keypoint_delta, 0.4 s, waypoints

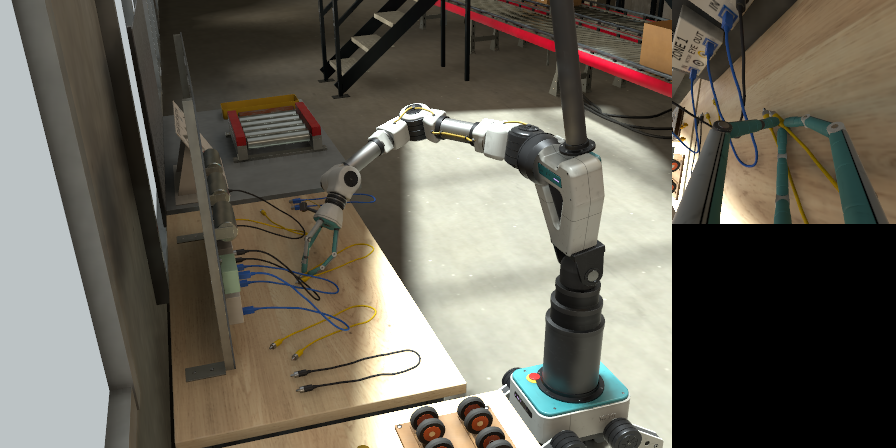R -145 975 1759, -41 67 -62, 36 74 56, 9, tips 0 -15 199, 9 2 199, -8 1 199. Base. Camera 986, -3 43 90, 100 7 0

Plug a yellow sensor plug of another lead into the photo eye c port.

R500505501503506505497493495t500505499i496501499m506500498
